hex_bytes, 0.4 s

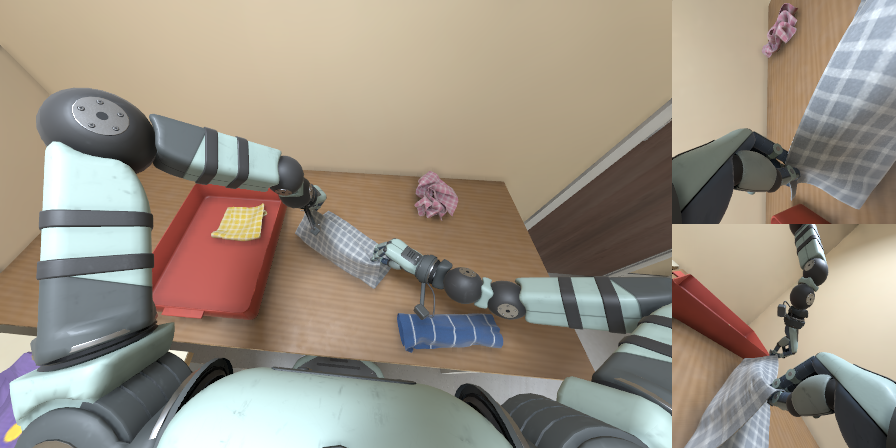R 104 524 260, -48 81 33, -59 -58 57, 0, tips 13 36 105, 23 41 105, 6 40 104, -8 36 47. L -78 525 416, -36 92 16, -64 -13 -76, 0, tips 15 -37 104, 24 -43 106, 4 -35 104, -8 -36 47. Base. Head 5 55. Camera 639, 0 82 57, 100 0 0

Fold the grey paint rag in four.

65E7298FD7EE8D58ADFFF80080080080080080080080080080080080088E6119046507FD8F2FFF800800800800800800800800800800800800800800800800800
